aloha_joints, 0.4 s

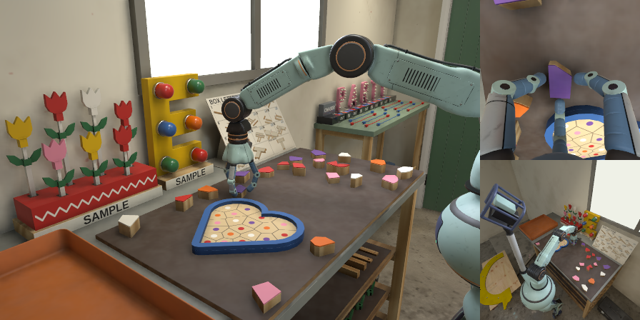R joints -16 59 57 -2 59 -151, 628 186 38, 0 0 -100, -98 21 0, 49, tips 0 -32 147, 28 16 146, -28 16 146. Torso joints 308. Base. Camera -68 1015 481, 61 -73 -31, -77 -64 -2
[-0.281, 1.027, 0.998, -0.028, 1.029, -2.636, 0.34, 0.000, -0.032, 0.147, 0.028, 0.016, 0.146, -0.028, 0.016, 0.146, 0.308, 0.000, 0.000, 0.000]

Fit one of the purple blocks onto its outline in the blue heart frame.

[-0.281, 1.027, 1.003, -0.028, 1.024, -2.636, 0.28, 0.000, -0.026, 0.147, 0.024, 0.014, 0.146, -0.024, 0.014, 0.146, 0.308, 0.000, 0.000, 0.000]
